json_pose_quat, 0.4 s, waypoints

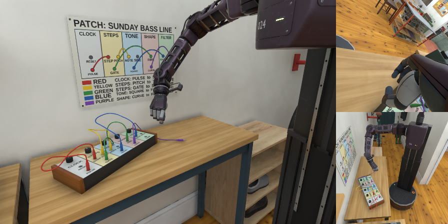R 336 -326 119, 1 -2 -100, 22 98 -2, 11, tips 14 23 91, 14 56 92, 5 37 62, -8 34 55, -18 33 50. Base. Camera 365 401 378, -7 -96 -28, -100 8 -2
{"arm": {"position": [0.336, -0.326, 0.119], "rotation": [0.006, 0.109, 0.994, -0.010], "gripper": 0.011, "thumb": [0.014, 0.023, 0.091], "index": [0.014, 0.056, 0.092], "middle": [0.005, 0.037, 0.062], "ring": [-0.008, 0.034, 0.055], "little": [-0.018, 0.033, 0.050]}, "base": [0.000, 0.000, 0.000]}

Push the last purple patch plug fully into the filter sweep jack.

{"arm": {"position": [0.279, -0.397, 0.119], "rotation": [-0.242, 0.074, 0.967, 0.021], "thumb": [0.014, 0.022, 0.091]}}
